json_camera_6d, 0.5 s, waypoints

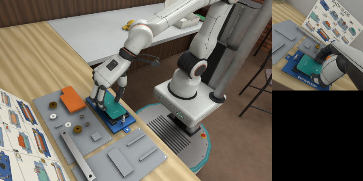R -106 46 766, -13 74 66, -78 34 -53, 47, tips 21 33 176, 34 100 178, 9 103 178, -14 59 83, -31 58 75. Base. Camera 616, 12 -73 -67
{"arm": {"position": [-0.106, 0.046, 0.766], "rotation": [0.619, 0.580, -0.530, -0.776, 0.343, -0.530], "gripper": 0.047, "thumb": [0.021, 0.033, 0.176], "index": [0.034, 0.100, 0.178], "middle": [0.009, 0.103, 0.178], "ring": [-0.014, 0.059, 0.083], "little": [-0.031, 0.058, 0.075]}, "base": [0.000, 0.000, 0.000]}

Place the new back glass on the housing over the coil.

{"arm": {"position": [-0.107, 0.049, 0.768], "rotation": [0.618, 0.585, -0.526, -0.776, 0.342, -0.531], "gripper": 0.031, "thumb": [0.022, 0.044, 0.175], "index": [0.033, 0.095, 0.177], "middle": [0.009, 0.097, 0.176], "ring": [-0.014, 0.060, 0.080], "little": [-0.031, 0.059, 0.073]}, "base": [0.000, 0.000, 0.000]}
